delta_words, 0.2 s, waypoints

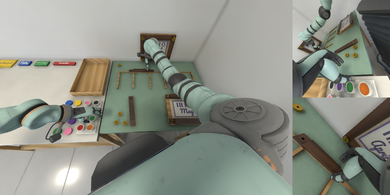R 34 533 601, 1 96 -29, -3 29 96, 47, tips 12 10 104, 18 69 105, 3 69 105. L -234 471 158, 0 100 0, -81 0 -59, 42, tips 12 -12 105, 18 -67 105, 3 -66 105. Base. Head -27 53. Camera 573, 4 86 52, 100 -5 0

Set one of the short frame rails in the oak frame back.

R left 1 down 14 near 6 tipaway 0 open 1t500500500i500500500m500500500 L right 0 tipaway 0 open 1t500500500i500499500m500500500 B500500500
